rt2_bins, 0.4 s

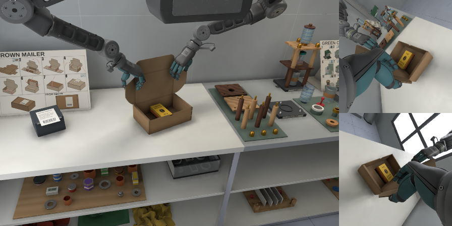R 228 -69 187, 23 10 -97, -50 87 -3, 44, tips 14 16 125, 21 75 126, 4 75 126, -12 76 122. L 177 186 186, 25 0 -97, 12 99 3, 37, tips 14 -18 124, 20 -70 125, 4 -71 125, -12 -75 122. Base. Camera -872 456 762, 77 -33 -55, -37 -93 5

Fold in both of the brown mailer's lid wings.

0 123 133 128 130 128 91 149 129 130 128 128 128 128 128 128 128 128 128 128 125 122 128 127 126 167 157 128 129 128 128 128 128 128 127 128 128 129 128 128 128 128
